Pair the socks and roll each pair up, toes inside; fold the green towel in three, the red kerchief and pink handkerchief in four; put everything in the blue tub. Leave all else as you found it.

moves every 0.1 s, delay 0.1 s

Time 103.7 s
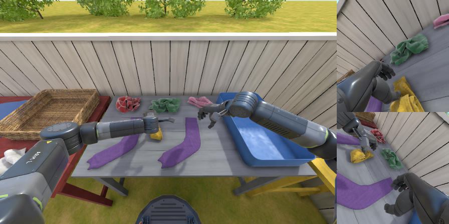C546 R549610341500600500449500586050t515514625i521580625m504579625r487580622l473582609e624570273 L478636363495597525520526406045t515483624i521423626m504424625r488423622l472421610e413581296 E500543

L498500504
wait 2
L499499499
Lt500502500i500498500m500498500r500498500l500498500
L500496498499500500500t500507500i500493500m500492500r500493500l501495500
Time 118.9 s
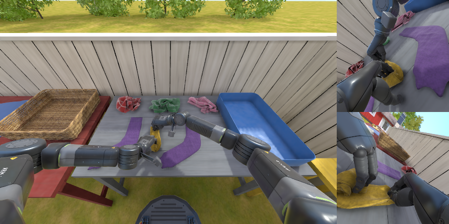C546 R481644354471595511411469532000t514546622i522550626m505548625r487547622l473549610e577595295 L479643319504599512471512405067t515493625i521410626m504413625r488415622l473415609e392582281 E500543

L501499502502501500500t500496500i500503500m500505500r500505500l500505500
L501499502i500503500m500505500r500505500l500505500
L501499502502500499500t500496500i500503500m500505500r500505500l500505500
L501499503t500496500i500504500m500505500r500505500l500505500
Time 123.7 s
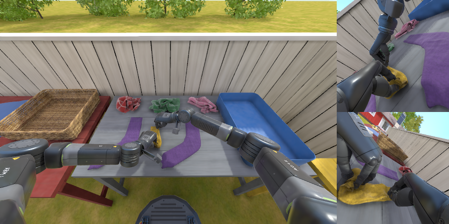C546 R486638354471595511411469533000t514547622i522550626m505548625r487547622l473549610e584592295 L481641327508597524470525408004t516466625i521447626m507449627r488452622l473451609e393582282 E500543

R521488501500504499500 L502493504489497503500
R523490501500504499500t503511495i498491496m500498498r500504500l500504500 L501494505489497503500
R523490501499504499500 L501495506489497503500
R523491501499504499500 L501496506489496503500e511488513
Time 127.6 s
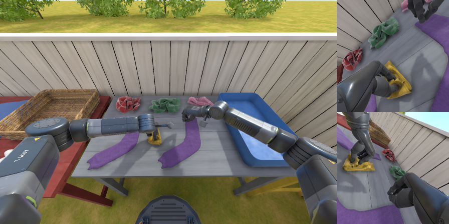C546 R527627358481597515423476559000t514543623i522551626m504550625r487551622l473553610e610582283 L482641338500599483501483401003t515466625i521447626m507449627r488452622l473451609e408575296 E500543

L500500497502500499500t504465484i499518492m498512493r499498500l499498500
L500501496505501499500t502484493i500501498m498498497r499489501l497489502
L500501497507501500500t500508499i501483500m498478501r499478502l498477501
L499499500507500500500t501519500i502478499m500480499r499471501l500476500
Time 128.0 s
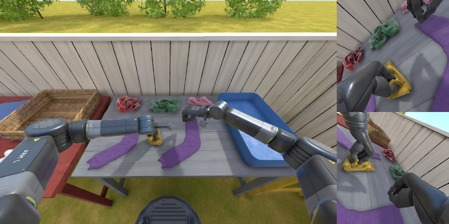C546 R527627358481597515423476559000t514543623i522551626m504550625r487551622l473553610e610582283 L482642337500599486500486401004t514465625i519446626m504448627r487449622l472448610e407575295 E500543

L499498501507500500500t500522500i501479498m500478498r501481499
L499498502507500500500t500515500i500488499m500490498l501492499
L500498502507500500500t500504500i500496500m500495499r501498498l501494499e499500500
L500498502508500500500l501496499
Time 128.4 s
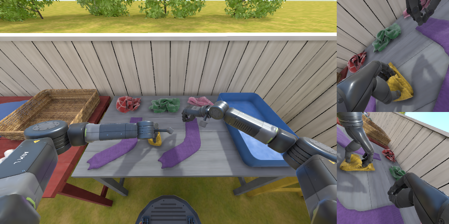C546 R527627358481597515423476559000t514543623i522551626m504550625r487551622l473553610e610582283 L482641338500600496500496400046t515484624i521423625m504423625r487423622l471424610e406577295 E500543

L500498502508500499500t500498500i500501500m500501500
L500498501507500499500
L500498502505500500500
L500498502503500500500
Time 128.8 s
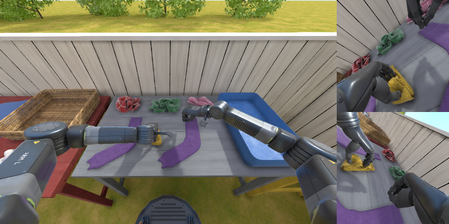C546 R527627358481597515423476559000t514543623i522551626m504550625r487551622l473553610e610582283 L482641340501600507500507400046t515484624i521423625m504423625r487423621l472421609e405577294 E500543

L500499503
L500499503
L500498503
L500498503
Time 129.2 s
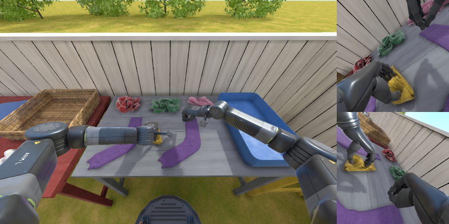C546 R527627358481597515423476559000t514543623i522551626m504550625r487551622l473553610e610582283 L482641341501600510500510400045t515483624i521423625m504423625r487423621l472421609e406578294 E500543

hold
hold
Ri500498500 L499499499
Rt500501500
Rt500501499
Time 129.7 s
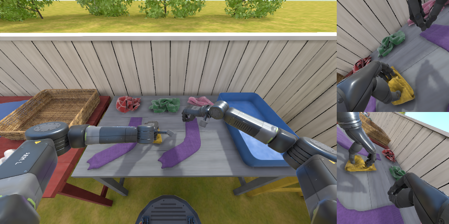C546 R527627358481597515423476559000t514543623i522552626m504550625r487551622l473553610e610582283 L482640342501600510500510400045t515483624i521423625m504423625r487423621l472421609e406578294 E500543

hold
hold
hold
Rm500499500
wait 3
Rt501502500
hold
Lt500497500i500502500m500503500r500503500l500504500
Ri499498499 L500497499499500500500t500495500i500504500m500505500r500505500l500506500
L500494499497500501500i500504500m500505500l500506500
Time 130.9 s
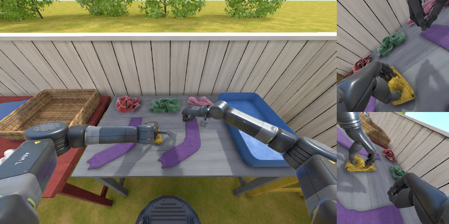C546 R527627358481597515423476559000t514543623i522551626m504550625r487551622l473553610e610582283 L482640342501600510500510400045t515483624i521423625m504424625r487423621l472421609e406578294 E500543

L500491500494499501500t500496500i500504500m500504500r500504500
L500491501491499501500i500501500m500501500r500505500l500504500
L501494505489500500500t501490498i500505499m500502499r500505500l500504500
L501497508488500500500t500499500i500500501m500501500r500501500l500501500e508489508
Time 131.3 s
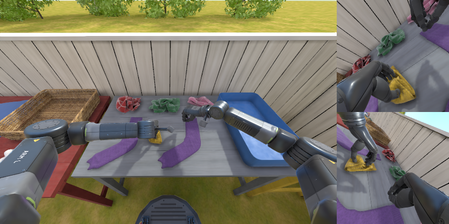C546 R527627358481597515423476559000t514543623i522551626m504550626r487551622l473553610e610582283 L482638342500600502501502400035t515478624i521428625m504429625r487429621l472428609e407575296 E500543

L501499510489500500500t500494499i500503500m500502500r500503500l500503500
L502500509490500500500t499504501i500500501m500500501r500497500l500497500
L501504505494500500500
L500507501498500500500m500499500
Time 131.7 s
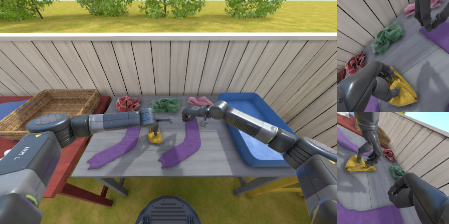C546 R527627358481597515423476559000t514543623i522551626m504550626r487551622l473553610e610582283 L483638345500599485501485401028t515473624i521430625m504431625r487432621l472430609e410572298 E500543

L499508499
L499506499
hold
hold
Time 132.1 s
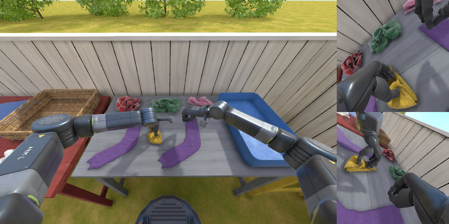C546 R527627358481597515423476559000t514543623i522551626m504550626r487551622l473553610e610582283 L483641346500599483501483401032t515477624i521430626m504430625r487429621l472427609e411573298 E500543

hold
L499500499498500499500t500494500i500507500m500505500r500505500l500505500
L499500498496500499500
L499500499495500500500i500507499m500505500l500505500
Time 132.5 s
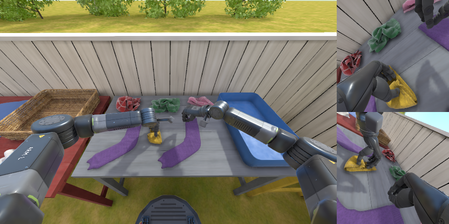C546 R527627358481597515423476559000t514543623i522551626m504550626r487551622l473553610e610582283 L483641346500598481501481402027t515474625i521433626m504432625r487431621l472429609e411574298 E500543

L500499499495500500500t500495500i500507499m500505500r500505500l500505500
L500499499495500500500t500496500i500506500m500505500l500505500
L500499499495500500500t500496500m500505500r500505500l500505500
L500499499496500500500t500495500i500505500m500505500r500505500l500505500
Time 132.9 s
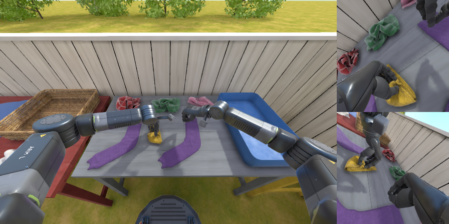C546 R527627358481597515423476559000t514543623i522551626m504550626r487551622l473553610e610582283 L483642345500596474501474404014t515469625i521441626m504438625r487437621l472436609e412573299 E500543

L500500498496500500500t500495500i500506500m500505500r500505500l500505500
L500500498495500500500t500494500i500506500m500505500r500505500l501505500
L499500499495500500500t500494500i500507500m500505500r500505500l501505500
L499500499495500500500t500493499i500507498m500505500r500505500l500505500
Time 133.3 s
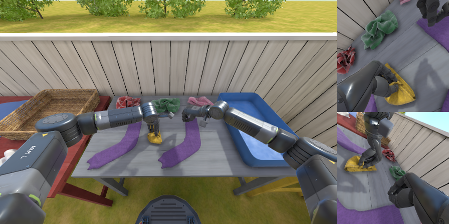C546 R527627358481597515423476559000t514543623i522551626m504550626r487551622l473553610e610582283 L483642345500594467501467406005t515465625i521446626m504444626r487443621l472442609e413573300 E500543

Rt500501499 L500500498496500500500t500492499i500507498m500506500r500505500l500505500
L500499499t500494499i500504499m500506499r500505500l500505500
Lt500494498m500507499r500505500l500505500
L499499499t502480493i499509496m501505497r500505500l500504500
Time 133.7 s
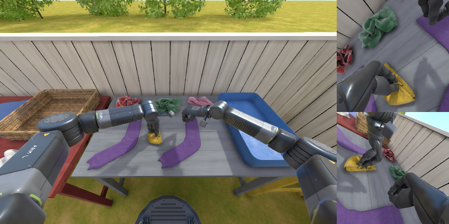C546 R527627358481597515423476559000t514542622i522551626m504550625r487551622l473553610e610582283 L483642344500593463501463407002t515466626i522449626m504448626r487449622l472448609e415573300 E500543

Lt503467487i498516493m501508495
Lt505458479i497522489m501510493
hold
hold
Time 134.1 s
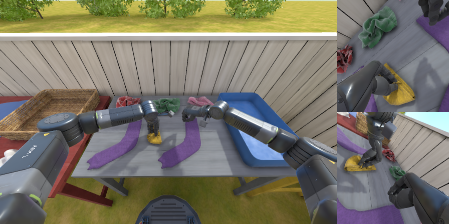C546 R527627358481597515423476559000t514542622i522551626m504550625r487551622l473553610e610582283 L483642344500593463501463407000t514463625i520448626m503449626r487453622l472451609e414573300 E500543

Rt501502500
Lm502510495
hold
hold
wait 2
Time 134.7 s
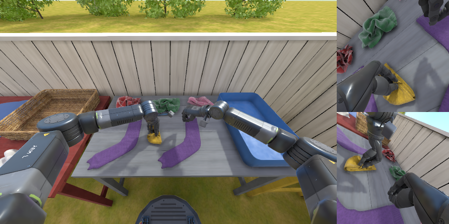C546 R527627358481597515423476559000t514543623i522551626m504550625r487551622l473553610e610582283 L483642344500593463501463407000t515463625i521448626m504449626r487453622l472451609e414573300 E500543

hold
L500497499499500500500
L500495499498499500500
L500492498498498500500
L500491496497498500500
L500492494496498500500
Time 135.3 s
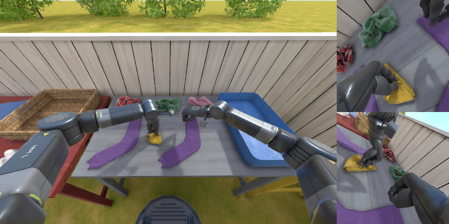C546 R527627358481597515423476559000t514543623i522551626m504550625r487551622l473553610e610582283 L483640344501592461502461408000t515463625i521448626m504449626r487453622l472451609e415573300 E500543

L500495492496498500500
L500497490497499499500e499497501
L500498490497499500500
L500498490497499500500
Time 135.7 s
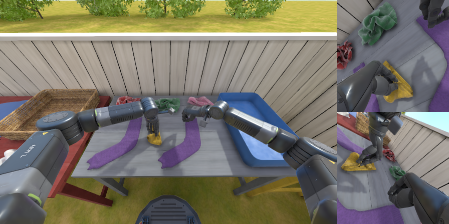C546 R527627358481597515423476559000t514543623i522551626m504550625r487551622l473553610e610582283 L483638341502590456504456410000t515463625i521448626m504449626r487453622l472451609e414572301 E500543

L500498490497499500500
L500499489497500500500
L500500489
L499501490498500500500
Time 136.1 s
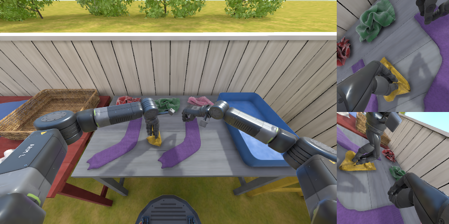C546 R527627358481597515423476559000t514543623i522551626m504550625r487551622l473553610e610582283 L483638337502588453505453412000t515463625i521448626m504449626r487453622l472451609e414571300 E500543

L499501490498500500500
L499501492498500499500
L500500494
L500500497499500500500
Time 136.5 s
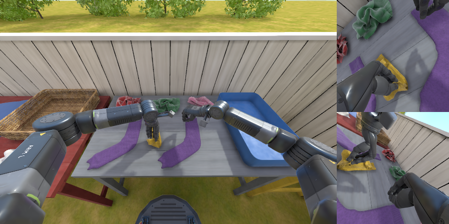C546 R527627358481597515423476559000t514543623i522551626m504550625r487551622l473553610e611582283 L484638333503587450505450413000t515463625i521448626m504449626r487453622l472451609e413572300 E500543

L500499498
hold
hold
hold
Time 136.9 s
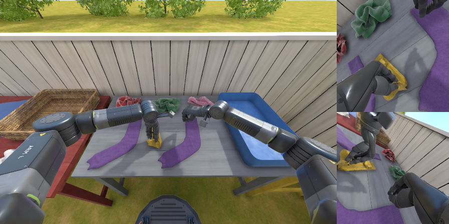C546 R527627358481597515423476559000t514543623i522551626m504550625r487551622l473553610e610582283 L484639332503586449505449414000t515463625i521448626m504449626r487453622l472451609e413572300 E500543

L499500499503501500500
L499500499507502500500
L499501498511504500500
L499502499513505500500
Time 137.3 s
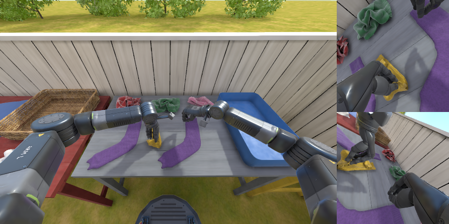C546 R527627358481597515423476559000t514543623i522551626m504550625r487551622l473553610e610582283 L483639332502589455503455411000t515463625i521448626m504449626r487453622l472451609e412572299 E500543

L499503498514505499500
Rt500501499 L500503498514505499500
L500502498512504500500
L500502498509503500500e496499498
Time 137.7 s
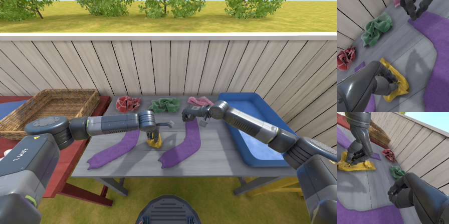C546 R527627358481597515423476559000t514543623i522551626m504550625r487551622l473553610e611582283 L483640333500596472497472404000t515462625i521447626m504449626r487453622l472451609e408573297 E500543

Ri500499500
L499499500
hold
Ri500498499
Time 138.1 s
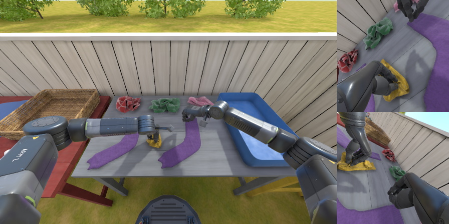C546 R527627358481597515423476559000t514542622i522551626m504550625r487551622l473553610e610582283 L483641333499598479494479402000t515462625i521447626m504449626r487453622l472451609e407573296 E500543

L500499499501500500500t504462480i497523489
Rt501502500 L500501499504500500500t503473488i498515494m500503497r500494501l499495501
L500502499508501499500t501495496i499497499m500491499r499487501l499486501
L499501500509501499500t500512499i499486500m500486500r499479500l500479501
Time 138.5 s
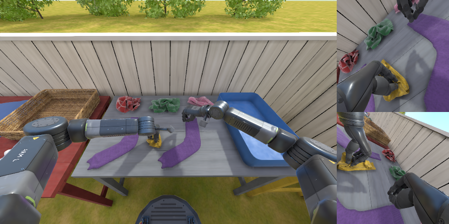C546 R527627358481597515423476559000t514542622i522551626m504550625r487551622l473553610e610582283 L483642333499599483494483402000t515462625i521447626m504448626r487450622l472449610e407574296 E500543

L499500501510500499500t500516500i501484499m501487500r500482500l501484500
L500499502510500499500t500517500i501484498m500487500r501490499l501493499
L500499501509500499500t500512500i500493499m500494500r501496499l501496499
Ri499497499 L500498501509500499500t500508500i500499500
